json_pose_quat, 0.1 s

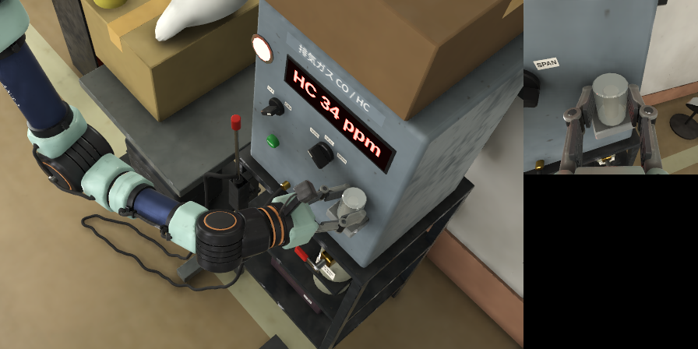R 314 -445 903, 93 -27 -24, -28 -96 0, 39. Base. Camera -128 -679 1794, 36 35 -86, 76 -65 5
{"arm": {"position": [0.314, -0.445, 0.903], "rotation": [0.088, 0.780, -0.111, 0.609], "gripper": 0.039}, "base": [0.000, 0.000, 0.000]}

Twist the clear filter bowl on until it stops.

{"arm": {"position": [0.315, -0.445, 0.902], "rotation": [0.138, 0.768, -0.175, 0.600], "gripper": 0.029}}
